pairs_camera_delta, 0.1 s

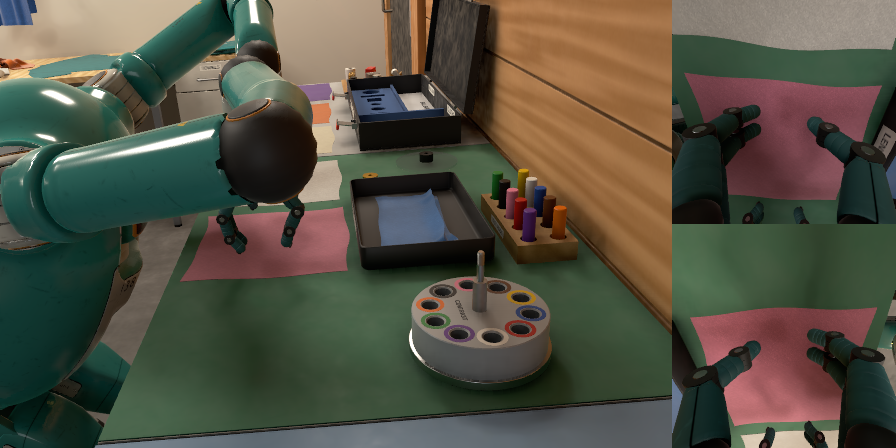R -110 22 924, 5 91 41, -100 5 1, 51, tips 0 -35 145, 12 33 147, -12 33 146. L -113 -47 1089, 6 91 40, 100 -6 -1, 51, tips 0 35 145, 12 -34 147, -12 -34 147. Base. Camera 433, -7 -91 -40

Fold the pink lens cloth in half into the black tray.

R: position x=-4 y=+15 z=+7 rotation rx=+0.1 ry=-0.1 rz=+0.1 grip=+1 thumb thumb_x=+0 thumb_y=+0 thumb_z=+0 index index_x=+0 index_y=+0 index_z=+0 middle middle_x=+0 middle_y=+0 middle_z=+0 | L: position x=-4 y=+14 z=+5 rotation rx=-0.1 ry=+0.0 rz=+0.0 grip=+1 thumb thumb_x=+0 thumb_y=+0 thumb_z=+0 index index_x=+0 index_y=+0 index_z=+0 middle middle_x=+0 middle_y=+0 middle_z=+0 | base forward=+0 left=+0 turn_left=+0.0
